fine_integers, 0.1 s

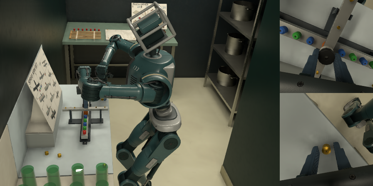R 294 -234 15, 0 0 -100, -87 49 0, 31. L 393 10 121, 1 0 -100, -17 99 0, 32. Base. Camera 311 1461 1043, -13 -86 -50, -99 12 6
29442,-23408,1467,15845,-27080,-16,3140,39253,983,12149,-2704,31229,-30,3192,0,0,0

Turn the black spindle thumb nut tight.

29407,-23370,1516,15849,-27079,-11,3140,39141,1097,12158,5487,30955,81,2602,-21,-2,1
